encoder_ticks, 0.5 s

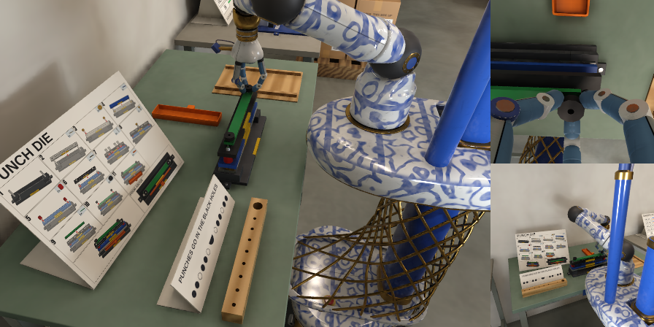R joints -38 61 -81 120 67 71 44, 424 -123 957, -2 3 -100, -48 -88 -2, 21, tips 0 -18 145, 14 9 146, -17 10 146. Torso joints 593. Base. Camera 233 854 1530, 15 -73 -66, -98 -20 0
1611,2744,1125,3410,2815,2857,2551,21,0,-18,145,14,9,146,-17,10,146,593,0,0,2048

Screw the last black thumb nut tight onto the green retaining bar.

1592,2828,1063,3434,2894,2925,3221,6,0,-6,139,-4,1,137,2,-1,136,594,0,0,2048
